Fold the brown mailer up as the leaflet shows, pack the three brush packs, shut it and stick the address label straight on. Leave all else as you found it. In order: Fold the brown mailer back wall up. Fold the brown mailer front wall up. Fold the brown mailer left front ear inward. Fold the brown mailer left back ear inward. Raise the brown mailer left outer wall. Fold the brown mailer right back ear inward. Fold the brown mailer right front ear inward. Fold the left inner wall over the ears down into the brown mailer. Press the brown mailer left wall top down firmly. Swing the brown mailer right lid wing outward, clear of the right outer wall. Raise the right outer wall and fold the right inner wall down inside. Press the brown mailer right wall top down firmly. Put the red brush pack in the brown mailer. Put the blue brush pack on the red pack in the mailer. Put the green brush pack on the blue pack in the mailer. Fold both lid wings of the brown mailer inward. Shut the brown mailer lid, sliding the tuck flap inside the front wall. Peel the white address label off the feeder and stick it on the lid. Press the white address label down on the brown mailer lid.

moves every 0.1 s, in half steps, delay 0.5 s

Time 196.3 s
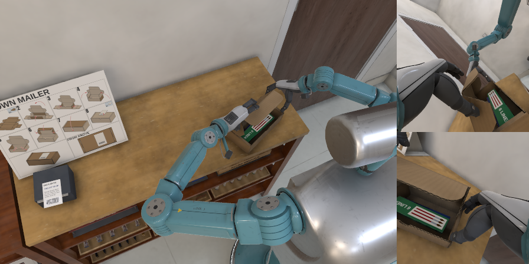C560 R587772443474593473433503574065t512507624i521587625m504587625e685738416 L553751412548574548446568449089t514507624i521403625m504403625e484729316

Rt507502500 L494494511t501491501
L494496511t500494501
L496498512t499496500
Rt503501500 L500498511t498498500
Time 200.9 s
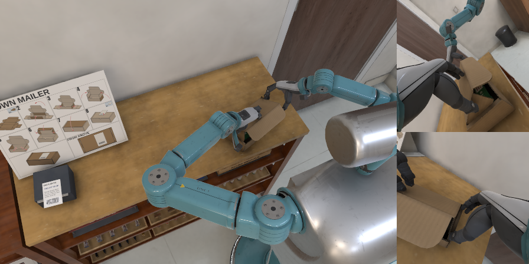C560 R586772442472592475438503579066t514507624i521588625m504587625e685738416 L555760411508597521426520436082t515501624i522405626m504403625e485711337

L519502516477456502500i499499500
Ri500499500 L520506520484450498500
L520510520492448495500e528496528
L522512519496448495500
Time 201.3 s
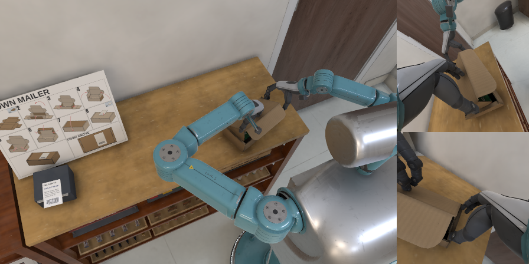C560 R586772443472593475439503579067t515506624i521588625m504587625e685739416 L557757412492599492442489419084t515503624i522404626m504403625e493705351

L522514519500448494500
L520516520505450490500
L517518517511458489500i501499499
Ri499498501 L512516510512472493500
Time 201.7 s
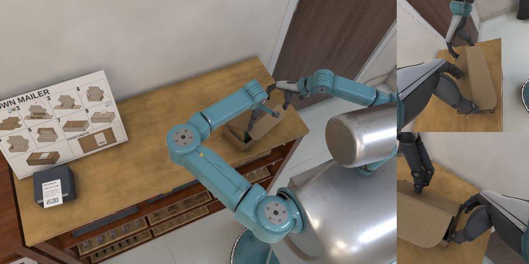C560 R586772443472593475439503579067t515506624i521588625m504587625e685739416 L561757415496597476468476408085t515503624i521403626m504403625e498704358

L507514506515486499500
Rt501501501i500498500 L501512504515498507500i501500500
R499512496 L499512503514508514500
L500510504510512520500
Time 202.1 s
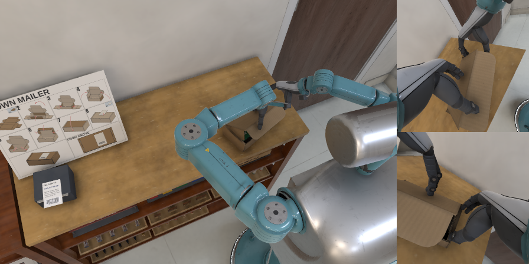C560 R586772443472593475439503579067t515506624i521588625m504587625e685738416 L567761419513597478507477403085t515503624i521403626m504403625e503706362

L500508504507512525500t500498500i499501500
Ri500501500 L498508505506512526500e522482519
Rt500501500 L498508505506512526500
Ri500501500 L495508504505510524500t497497501i500500501
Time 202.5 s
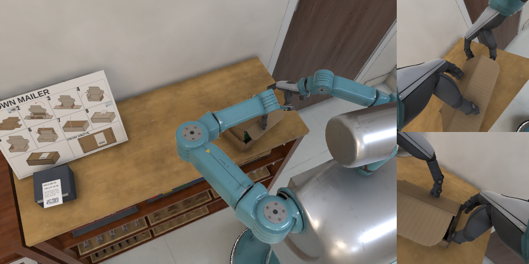C560 R586772443471593475439502579066t515506624i521587626m504587625e685738416 L568763421513599490515488402087t515504624i522402625m504403625e504708362

L497506503503510520500
Ri500501500 L495508504503510518500t497496501
L498506505503508514500t498496500
L497504503501504508500t498495500i501501500
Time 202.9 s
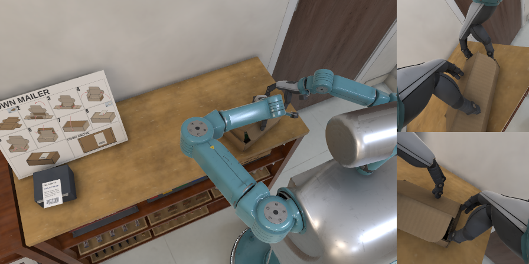C560 R586772443472592475439503579066t516506625i521586625m504587625e685739416 L567765422494600494508495400087t517505624i521403625m504403625e508705366

Rt500500499 L499504503
L501504502500502500500
Rt500499500 Lt499494501
hold
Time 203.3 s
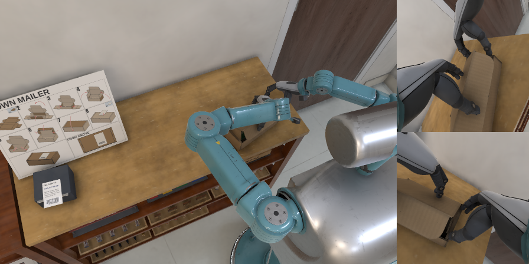C560 R586772442471592476439502579065t515507625i521587625m504587625e685739415 L566765423479598498502498400087t515505624i520403626m504403625e511703369

R497508499494500496500i499501500
R496506500488500490500 Lt499494501i501502500
R492504501484502485500
R493506498487508488500i500502501 Li502502500
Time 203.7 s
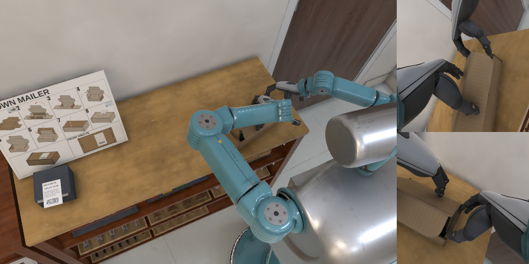C560 R586773442470592476439501579065t515507624i521587625m504587625e685739415 L566766423477597499501499400087t515505624i521403625m504403625e512703369

R493510494493510494500 Lt500494501
R495514493500508500500
R497518493506506504500i501505500 Lt500494501
R499520492508502505500
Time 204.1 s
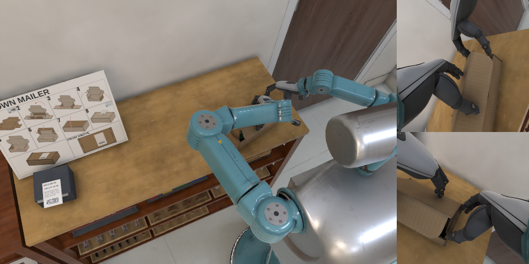C560 R586772442473592472440507580066t515506625i521586625m504587625e682738417 L566766423477597499501499400086t515504624i521403625m504403625e512703369

Lt500494501i501502501
R499516496i501504500 L501502502
Li501503501
R499502503500500500500 L499502503500500500500
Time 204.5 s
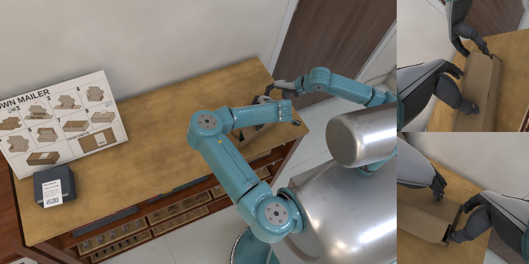C560 R585772442472592473446508584065t515506625i520585626m504587625e682739416 L566766423476597499501499400086t515504624i521403625m504403625e512703369

hold
R498502501t499501500i500501500
Ri500498500
Ri499497500 Lt500495501
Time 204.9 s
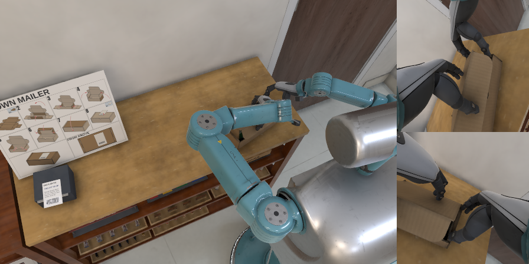C560 R585772442470593477446503584066t516506625i521588626m504587625e683740416 L566766423477597499501499400085t515503624i521403625m504403625e511703369

R499506498i499496500 L502502499
R498514494 L504502500497502499500
R499520492503500501500 L504502500498506494500
Ri500497500 L503502501503510490500i501503501
Rt500502500i500499500 L501502502506512487500t500496501
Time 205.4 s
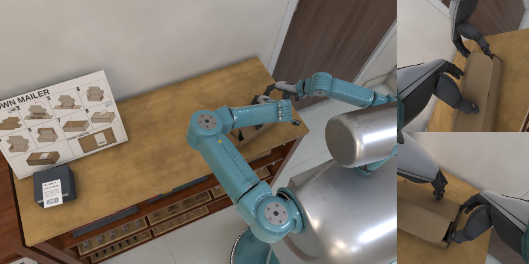C560 R585772442469593477446503584068t515506625i521590626m504587625e683740416 L566766423476597499501499400085t515503625i521403625m504403625e512703369

R499520496500500500500i500501500 L501502504506512489500
L501502504506514493500t499496501
Rt500501500i501501500 L502502506503514497500i501502500
L503504507504514499500t499495500
L501504508503512501500i501501499
